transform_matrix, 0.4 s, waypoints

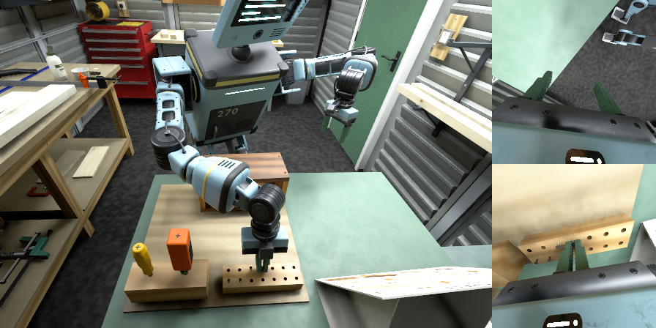R 696 -215 860, 19 -8 -98, 40 92 1, 7. L 417 261 997, 0 0 -100, -100 -5 0, 80. Base. Camera 941 -423 1461, -68 39 -63, 47 88 4
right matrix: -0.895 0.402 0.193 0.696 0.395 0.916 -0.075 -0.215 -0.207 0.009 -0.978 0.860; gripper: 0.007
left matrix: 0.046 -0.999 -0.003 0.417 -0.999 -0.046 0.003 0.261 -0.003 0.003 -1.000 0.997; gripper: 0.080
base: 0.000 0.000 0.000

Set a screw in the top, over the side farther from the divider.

right matrix: -0.895 0.402 0.193 0.691 0.395 0.916 -0.075 -0.209 -0.207 0.009 -0.978 0.926; gripper: 0.000
